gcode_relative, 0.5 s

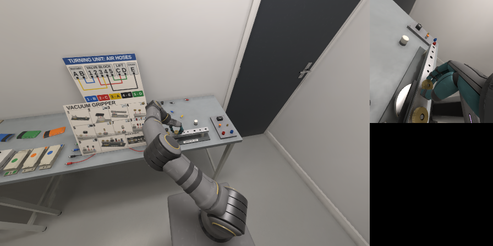R 503 89 935, 0 0 -100, -30 -96 0, 24, tips 14 19 104, 18 56 106, 4 56 105. Base. Camera 19 142 1517, 68 -15 -72, -21 -98 0

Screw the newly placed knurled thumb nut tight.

G91 G1 X0.9 Y0.8 Z0.2 A0.1 B-0.1 C53.1 S37.2
M100 (thumb) 0.2 -4.8 0.5
M100 (index) 0.2 9.4 0.3
M100 (middle) -0.1 8.8 0.3
